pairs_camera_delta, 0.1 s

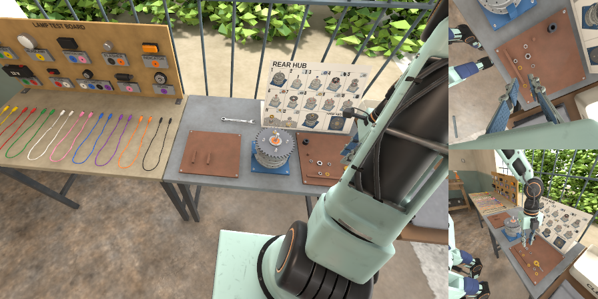R 438 22 690, -1 57 82, 32 -78 54, 27. Base. Camera 710, 0 -57 -82

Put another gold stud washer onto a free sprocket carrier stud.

position x=+37 y=+40 z=+24 rotation rx=+0.0 ry=-4.6 rz=-6.6 | base forward=+0 left=+0 turn_left=+0.0
